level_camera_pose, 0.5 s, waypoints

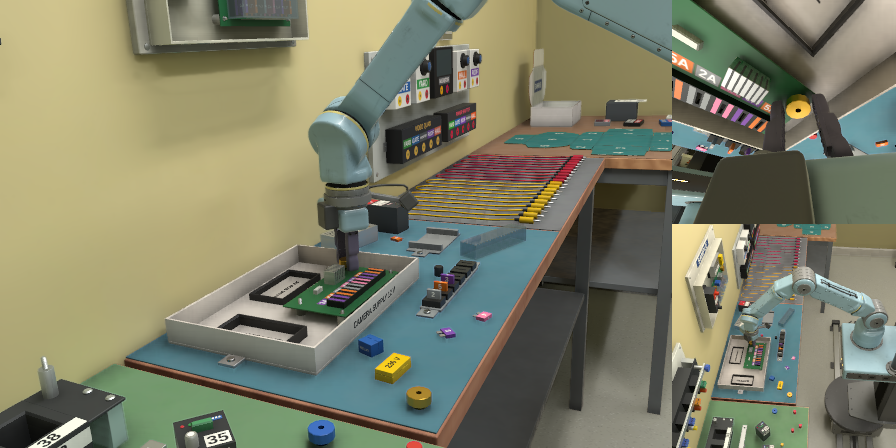R 5 309 889, 0 100 0, -38 0 93, 29. Base. Camera 342, -2 27 96, 100 6 0
R501577472500600500462500593029 B500500500

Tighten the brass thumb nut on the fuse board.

R503577475500600500401500511029
